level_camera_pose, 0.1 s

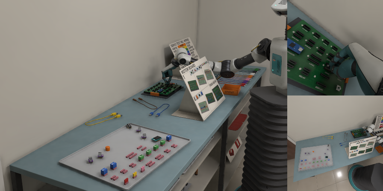R 165 669 2303, 6 100 -3, -88 7 47, 0, tips 15 41 124, 24 50 125, 6 49 124, -10 41 61, -21 40 55. Base. Camera 722, 0 31 95, 100 0 0
R541667826506600497412507547000t500500500i500500500m500500500r500500500l500500500 B500500500

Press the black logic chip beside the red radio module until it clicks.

R542670826507600497412508547001t501514495i498493498m499496498r500501498l500501498
